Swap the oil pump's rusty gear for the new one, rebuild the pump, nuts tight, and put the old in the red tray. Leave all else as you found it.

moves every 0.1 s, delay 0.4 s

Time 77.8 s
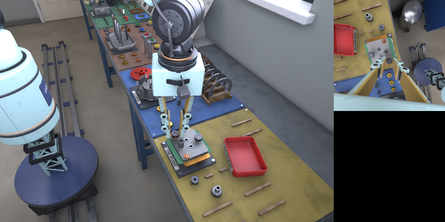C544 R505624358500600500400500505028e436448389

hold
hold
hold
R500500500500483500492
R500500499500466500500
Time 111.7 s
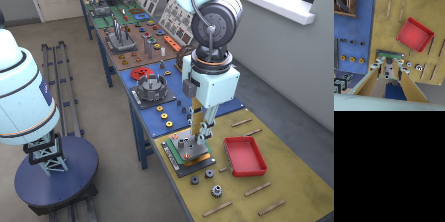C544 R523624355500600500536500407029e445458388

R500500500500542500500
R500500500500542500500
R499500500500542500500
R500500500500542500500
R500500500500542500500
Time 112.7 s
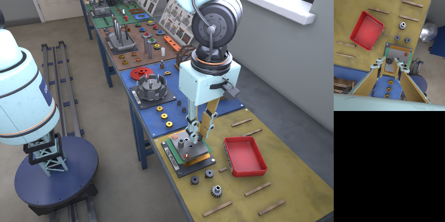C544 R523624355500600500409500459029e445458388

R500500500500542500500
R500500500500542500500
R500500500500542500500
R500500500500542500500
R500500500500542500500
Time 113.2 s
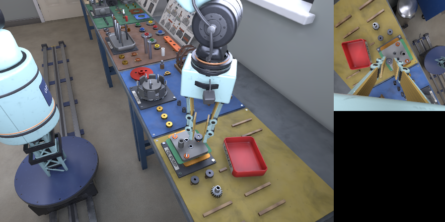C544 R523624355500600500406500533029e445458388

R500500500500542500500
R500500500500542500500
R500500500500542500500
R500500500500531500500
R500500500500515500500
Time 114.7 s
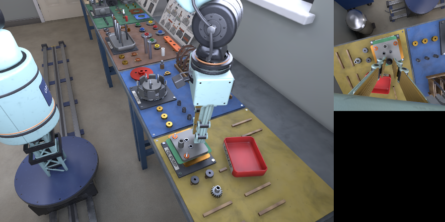C544 R523624355500600500489500599024e445458388

R500500500499458501500
R500500500499458500500
R500500500500458500500
R500500500501458500500
R500500500500458500500
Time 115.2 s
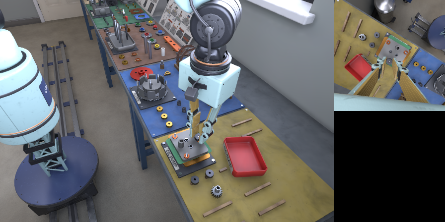C544 R523624355501600501423500564024e445457388

R500500500500458500500
R500500500500457500500
R500500500500457500500
R500500500500458500500
R500500500500458500500
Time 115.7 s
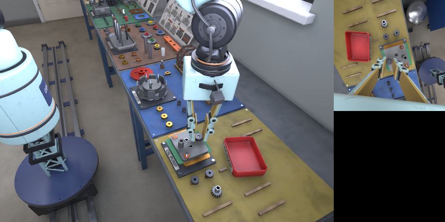C544 R523624355500600500400500494024e445458388

R500500500500458500500
R500500500500458500500
R499500500500458500500
R499500500500458500500
R499500500500458500500
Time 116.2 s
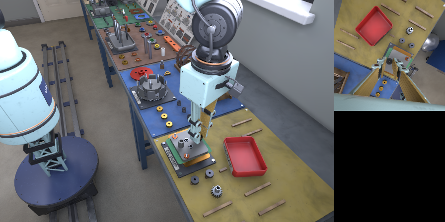C544 R523624355500600500432500427024e445458388

R499500500500458500500
R499500500500458500500
R499500500500458500500
R499500500499458500500
R500500500499458500500
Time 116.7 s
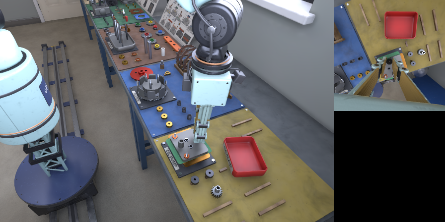C544 R523624355500600500501500400024e445458388

R500500500499457500500
R500500500500457500500
R500500500500458500500
R500500500500458500500
R500500500500458500500
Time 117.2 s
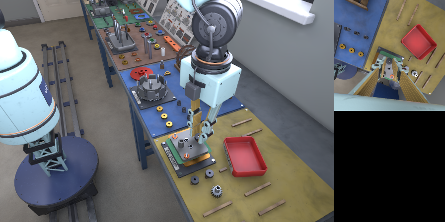C544 R523624355500600500569500428024e445457388

R500500499500458500500
R500500500500458500500
R500500500500458500500
R500500500500458500500
R500500500500458500500
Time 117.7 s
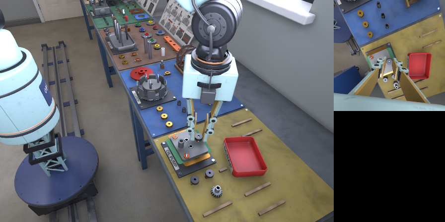C544 R523624355500600500600500496024e445457388

R500500500500470500510
R500500500500501500505
R500500500500529500500
R500500500500542500500
R500500500500543500500
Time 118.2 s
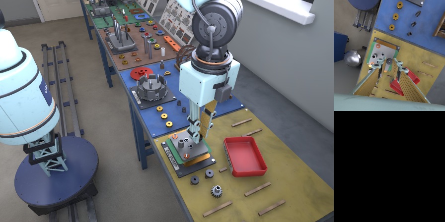C544 R523624355500600500576500566024e445457388

R500500500500542500500
R500500500500542500500
R500500500500543500500
R500500500500543500500
R500500500500542500500
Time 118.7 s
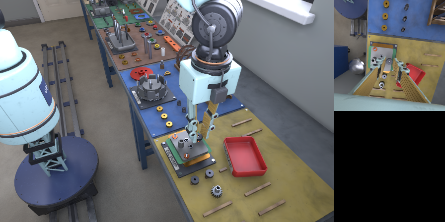C544 R523624355500600500595500531029e445457388

R500500500500542500500
R500500500500542501500
R500500500500542501500
R500500500500542500500
R500500500500542500500
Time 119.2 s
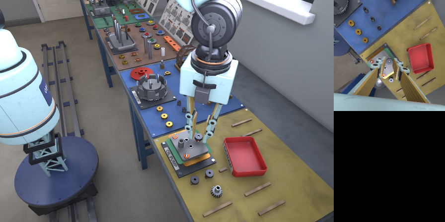C544 R523624355500600500590500457029e445457388

R500499500500542500500
R500500500500542500500
R500500500500542500500
R500500500500542500500
R500501500500542500500
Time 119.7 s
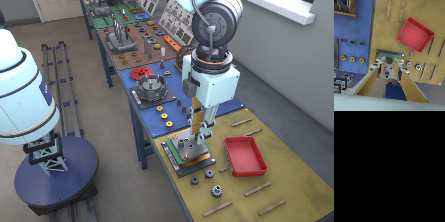C544 R523624355500600500536500407029e445457388

R500500500500542500500
R500500500500542500500
R500500500500542500500
R500500500500542500500
R500500500500542500500
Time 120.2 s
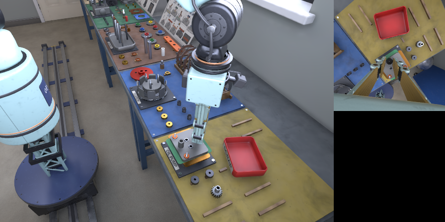C544 R523624355500600500462500407029e445457388

R500500500500542500500
R500500500500542500500
R500500500500542500500
R500500500500542500500
R500500500500542500500
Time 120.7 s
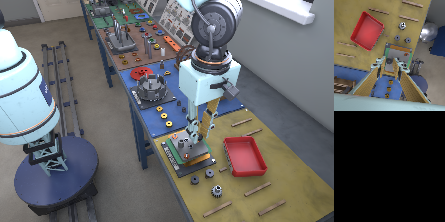C544 R523624355500600500409500459029e445457388

R500500500500542500500
R500500500500542500500
R500499500500542500500
R500500500500542500500
R500500500500542500500
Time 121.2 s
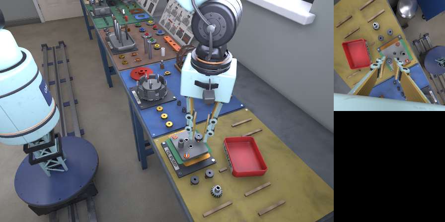C544 R523624355500600500406500533029e445457388

R500500500500542500500
R500500500500542500500
R500500500500542500500
R500500500500532500500
R500500500500515500500
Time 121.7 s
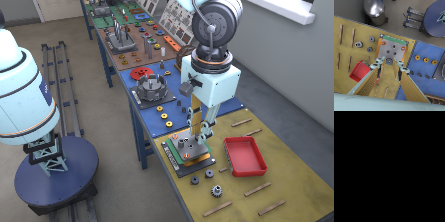C544 R523624355500600500454500589029e445457388

hold
hold
R500499500500497500492
R500500500500483500500
R500500500500468500500
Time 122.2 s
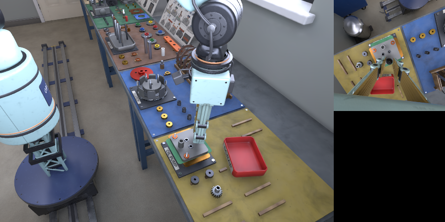C544 R523624355500600500512500599029e445457388

R500500500500459500494
R500500500500457500500
R500500500500457500500
R500500500500458500500
R500500500500458500500
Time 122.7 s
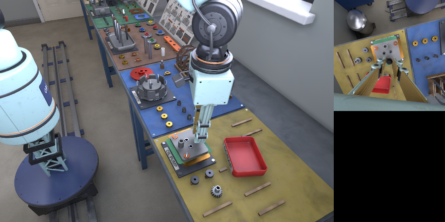C544 R523624355500600500489500599024e445457388

R500500500500458500500
R500500500500458500500
R500500500500458500500
R500500500500458500500
R500500500500458500500
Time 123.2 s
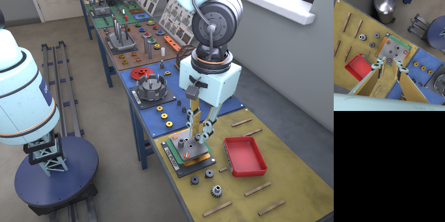C544 R523624355500600500423500564024e445457388

R500500500500458500500
R500500500500458500500
R500500500500457500500
R500500500500457500500
R500500500500458500500
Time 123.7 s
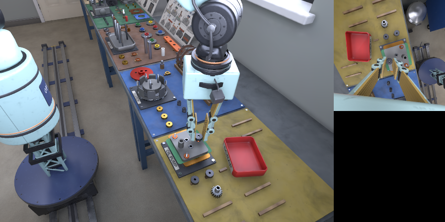C544 R523624355500600500400500494024e445457388

R500500500500458500500
R500500500500458500500
R500500500500458500500
R500500500500458500500
R500500500500458500500
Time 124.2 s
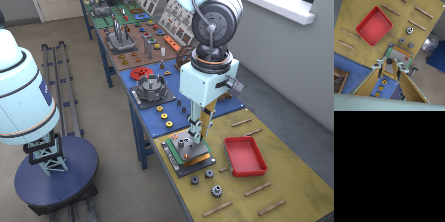C544 R523624355500600500432500427024e445457388

R500500500500458500500
R500500500500458500500
R500500500500458500500
R500500500500458500500
R500500500500457500500
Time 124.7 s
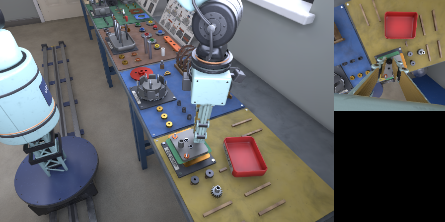C544 R523624355500600500501500400024e445457388

R500500500500458500500
R500500500500458500500
R500500500500458500500
R500500500500457500500
R500500500500458500500
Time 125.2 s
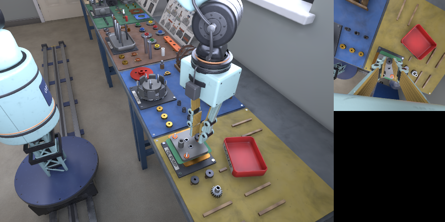C544 R523624355500600500570500428024e445457388

R500500500500458500500
R500500500500458500500
R500500500500458500500
R500500500500458500500
R500500500500458500500
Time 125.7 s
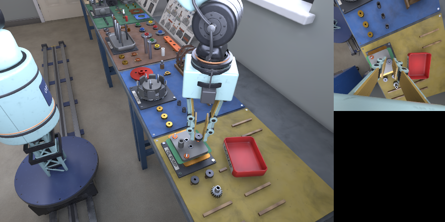C544 R523624355500600500600500496024e445457388

R500500500500470500510
R500500500500501500504
R500500500500529500500
R500500500500542500500
R500500500500544500500
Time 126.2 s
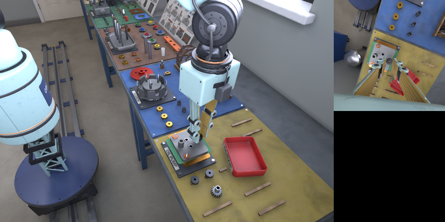C544 R523624355500600500575500566024e445457388

R500500500500543500500
R500500500500543500500
R500500500500543500500
R500500500500543500500
R500500500500542500500
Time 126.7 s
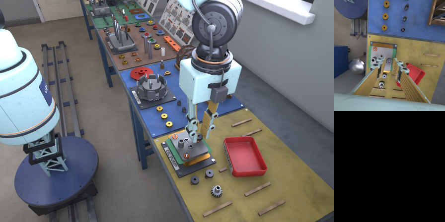C544 R523624355500600500595500531028e445457388

R500500500500542500500
R500500500500542500500
R500500500500542501500
R500500500500542501500
R500500500500543500500
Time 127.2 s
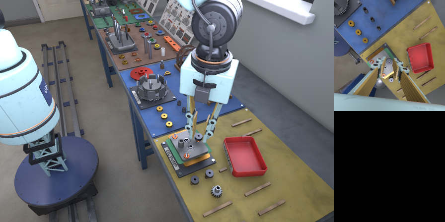C544 R523624355500600500590500456028e445457388

R500500500500543500500
R500500500500542500500
R500501500500542500500
R499500500500542500500
R500499500500543500500
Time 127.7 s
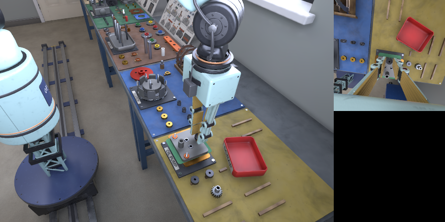C544 R523624355500600500535500406028e445457388

R500500500500543500500
R500500500500542500500
R500500500500542500500
R500500500500542500500
R500500500500542500500
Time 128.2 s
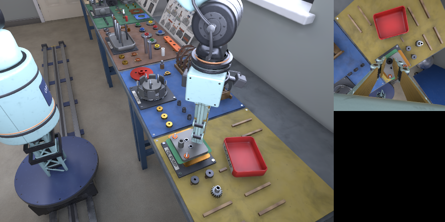C544 R523624355500600500460500408028e445457388

R500500500500543500500
R500500500500543500500
R500500500500542500500
R500500500500542500500
R500500500500543500500
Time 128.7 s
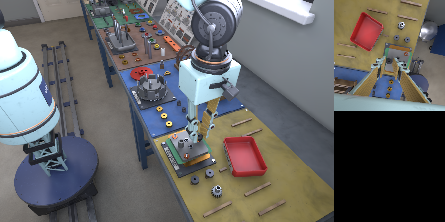C544 R523624355500600500408500461028e445457388

R500500500500543500500
R500500500500542500500
R500500500500542500500
R500500500500542500500
R500500500500542500500
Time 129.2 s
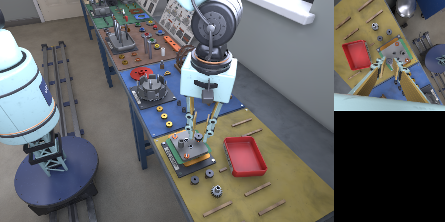C544 R523624355500600500407500536028e445457388

R500500500500537500500
R500500500500522500500
R500500500500508500500
hold
hold
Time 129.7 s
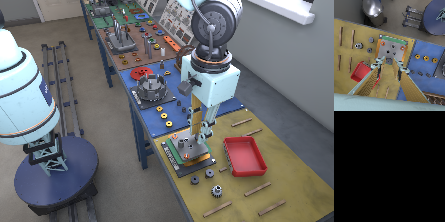C544 R523623355500600500457500590028e445457388

R500500500500482500492
R500500500500466500500
R500501500500458500500
R500501500500457500500
R500501500500457500500
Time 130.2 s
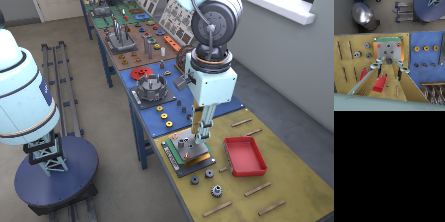C544 R523623355500600500476500597028e445457388

R500501500500457500494
R500501500500457500500
R500501500500458500500
R500501500500458500500
R500501501500458500500
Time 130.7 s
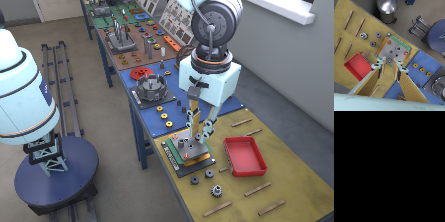C544 R523623355500600500420500560024e445457388

R500501501500457500500
R500501501500457500500
R500501500500458500500
R500501500500458500500
R500501500500457500500
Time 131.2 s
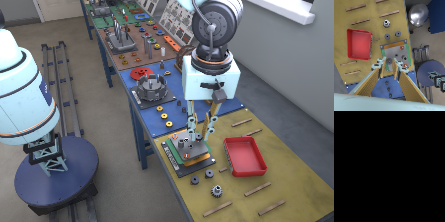C544 R523623355500600500401500488024e445457388

R499501500500457500500
R499501500500458500500
R499501500500458500500
R499501500500457500500
R499501500500457501500
